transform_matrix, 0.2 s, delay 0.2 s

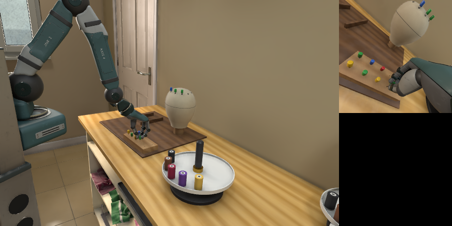R 391 -257 871, -1 0 -100, 77 -64 -1, 2, tips 15 38 124, 23 52 125, 6 57 125. Camera -417 -800 1308, 85 42 -32, 45 -89 3
matrix: 0.638 0.770 -0.006 0.391 0.770 -0.638 0.001 -0.257 -0.003 -0.006 -1.000 0.871; gripper: 0.002; thumb: 0.015 0.038 0.124; index: 0.023 0.052 0.125; middle: 0.006 0.057 0.125

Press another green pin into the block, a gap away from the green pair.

matrix: 0.637 0.771 -0.005 0.410 0.771 -0.637 0.003 -0.271 -0.001 -0.006 -1.000 0.954; gripper: 0.000; thumb: 0.016 0.050 0.119; index: 0.022 0.045 0.123; middle: 0.005 0.049 0.121
